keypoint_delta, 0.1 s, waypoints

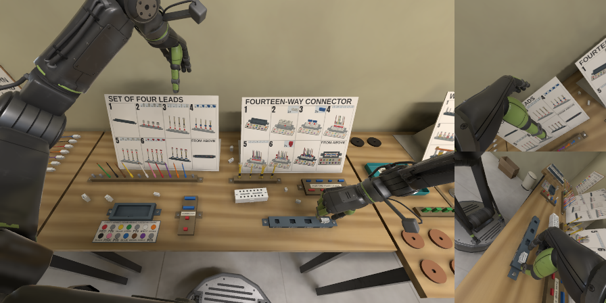R 322 581 227, 0 100 0, -100 0 0, 19, tips 15 23 125, 15 71 126, 7 43 74, -10 41 66, -21 39 59. L -129 249 494, 0 100 0, -10 0 -99, 96, tips 15 12 123, 21 -106 124, 4 -106 125, -13 -107 122, -28 -104 102. Base. Head 6 49. Camera 1428, 0 75 66, 100 0 0

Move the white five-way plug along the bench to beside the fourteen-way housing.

R514493504503501501494501501t500499500i500500500m500501500r500500499l499500500 L501500499499500501499499501
